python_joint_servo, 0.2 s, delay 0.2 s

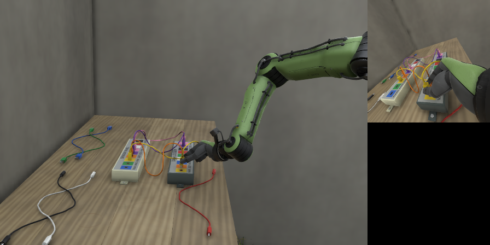R joints -52 73 101 -83 -155, 222 -671 85, 53 -64 -56, -74 -67 6, 3, tips 16 35 125, 15 60 127, 7 45 62, -10 44 55. Torso joints 776. Base. Camera 1046 169 543, -67 -69 -27, -73 69 4
arm.servo_j([-0.913, 1.281, 1.763, -1.446, -2.700])
arm.gripper.move(0.003)
arm.move_thumb(0.016, 0.035, 0.125)
arm.move_index(0.015, 0.060, 0.127)
arm.move_middle(0.007, 0.045, 0.062)
arm.move_ring(-0.010, 0.044, 0.055)
torso.move(0.776)
base.move(0.000, 0.000, 0.000)

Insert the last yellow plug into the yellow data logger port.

arm.servo_j([-0.933, 1.293, 1.766, -1.423, -2.687])
arm.gripper.move(0.000)
arm.move_thumb(0.016, 0.050, 0.120)
arm.move_index(0.018, 0.042, 0.120)
arm.move_middle(0.007, 0.045, 0.063)
